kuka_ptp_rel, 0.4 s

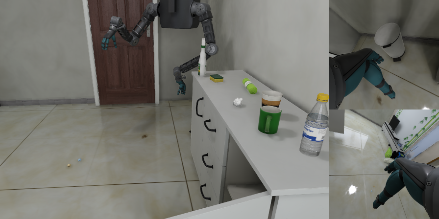R joints 20 30 -8 112 26 -89 17, 561 -301 984, 0 0 -100, 100 0 0, 96, tips 15 -12 123, 21 106 124, 4 106 125, -13 107 122. L joints 4 25 -75 83 34 -69 -119, 115 102 536, 25 -1 -97, 97 0 25, 96, tips 15 12 123, 21 -106 124, 4 -106 125, -13 -107 122. Torso joints 385. Base. Camera 2024 1160 1281, -77 -50 -38, -54 84 -1

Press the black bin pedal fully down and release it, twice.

SET_base({forward 0.0, left 0.0, turn_left 11.69})
